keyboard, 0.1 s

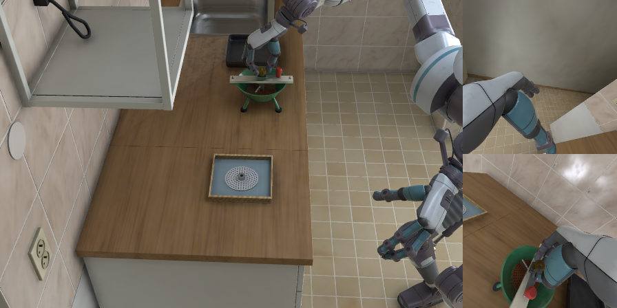R 71 1084 1573, 0 100 -1, -100 0 -3, 20, tips 21 37 153, 34 77 154, 9 78 155. L 313 997 834, -80 58 14, 6 -17 98, 119, tips 21 14 152, 30 -130 154, 6 -130 154. Base. Camera 1216, -2 68 73, 100 3 0

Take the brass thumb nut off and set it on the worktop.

R> x15
